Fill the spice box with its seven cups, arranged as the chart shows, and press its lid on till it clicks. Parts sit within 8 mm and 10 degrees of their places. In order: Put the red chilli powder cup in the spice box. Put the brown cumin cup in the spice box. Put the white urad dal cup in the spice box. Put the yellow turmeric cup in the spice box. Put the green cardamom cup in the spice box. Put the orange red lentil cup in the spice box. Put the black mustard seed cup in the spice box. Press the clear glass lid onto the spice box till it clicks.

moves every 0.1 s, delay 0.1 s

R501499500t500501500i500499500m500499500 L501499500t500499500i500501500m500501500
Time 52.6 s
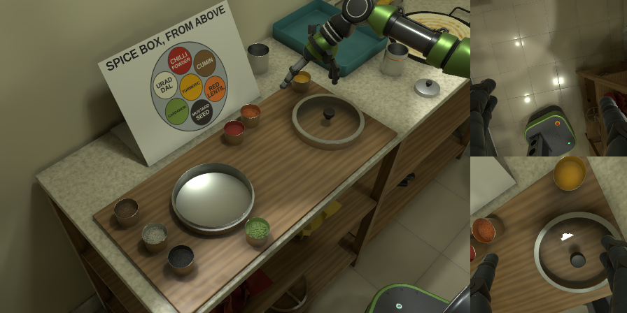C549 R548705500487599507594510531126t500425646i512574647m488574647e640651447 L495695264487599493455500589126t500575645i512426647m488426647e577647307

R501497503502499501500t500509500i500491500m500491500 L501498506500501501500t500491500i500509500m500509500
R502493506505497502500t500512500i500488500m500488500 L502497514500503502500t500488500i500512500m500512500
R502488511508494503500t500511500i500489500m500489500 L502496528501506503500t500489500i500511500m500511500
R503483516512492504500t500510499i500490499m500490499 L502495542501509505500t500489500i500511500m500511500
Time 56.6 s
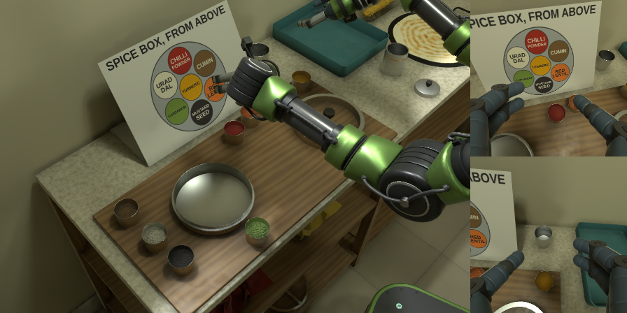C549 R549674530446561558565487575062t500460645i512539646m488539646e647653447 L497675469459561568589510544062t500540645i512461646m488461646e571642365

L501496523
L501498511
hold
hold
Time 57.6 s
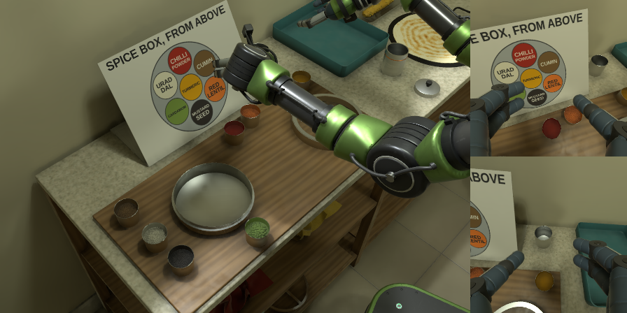C549 R549674530446561558565487575062t500460645i512539646m488539646e647653447 L497674478462559571591513538062t500540645i512461646m488461646e566637372

hold
hold
hold
R501500499
R501503499e498503501 L501502499e498502501
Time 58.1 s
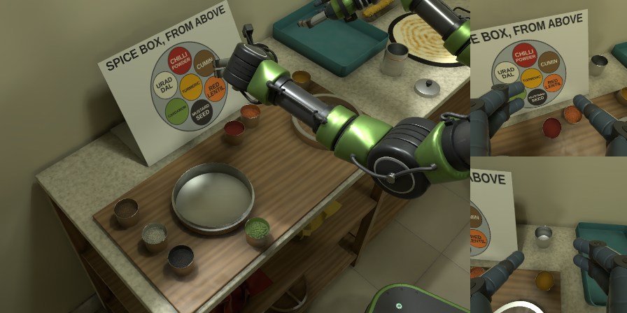C549 R549674530446561558565487575062t500460645i512539646m488539646e647653447 L498674477462559571591513539062t500540645i512461646m488461646e566637372

R501508499e498509501 L501508499e498508501
R500515499e498516502 L501516499e498515501
R500522499e498522501 L501523499e498520501
R500529499e499525501 L500528499e498523501
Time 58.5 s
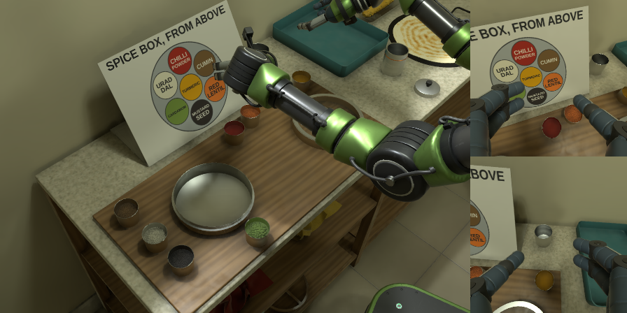C549 R549677530446561558565487575062t500460645i512539646m488539646e647656447 L498677478462559571591513539062t500540645i512461646m488461646e566639372

R501531499e499526500 L500530499e498524501
R501529498e499526500 L500528498e498524501
R501525498e499525501 L501526498e498524501
R501523498e498525501 L501523498e498524501
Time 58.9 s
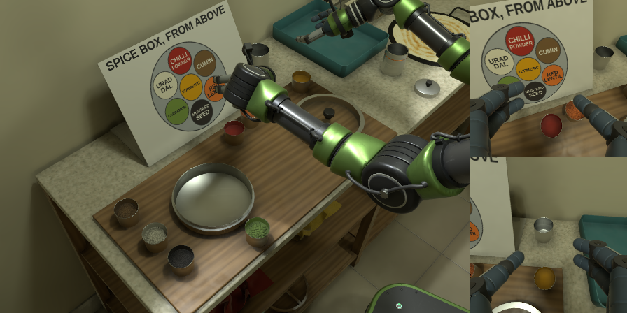C549 R549687530446561558565487575062t500460645i512539646m488539646e647665447 L497687478462559571591513538062t500540645i512461646m488461646e566648372

R501523499e498525502 L501523499e498524501
R500524499e498525502 L501524499e498524501
R500525499e498525502 L501525499e498524501
R500525499e498525501 L501525499e498524501
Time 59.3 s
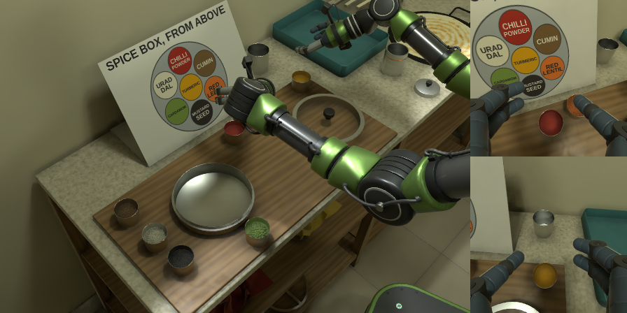C549 R549696530446561558565487575062t500460645i512539646m488539646e647673447 L497696478462559571591513538062t500540645i512461646m488461646e566657372

R501524499e499525501 L501524499e498524501
R501524499e499525501 L501524499e498524501
R501523499e499525501 L501524498e498524501
R501524499e498525501 L501524498e498524501
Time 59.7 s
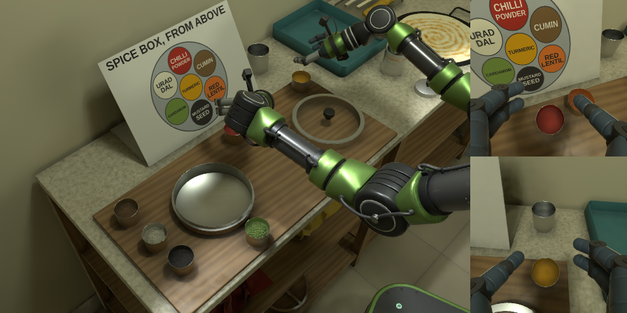C549 R549705530446561558565487575062t500460645i512539646m488539646e647682447 L498705478462559571591513539062t500540645i512461646m488461646e566666372

R500524499e498525501 L500524498e498524501
R500521499e498525502 L500521499e498524501
R500516498e498524502 L500516499e498523501
R501509498 L501509499e498515501
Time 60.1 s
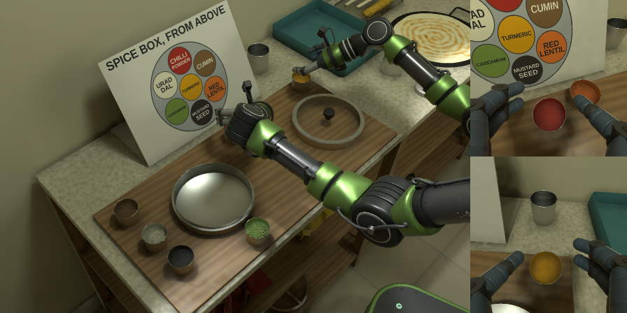C549 R549714530446561558565487575062t500460645i512539646m488539646e647691447 L498713477462559571591513538062t500540645i512461646m488461646e566675372

hold
R501500499
hold
hold
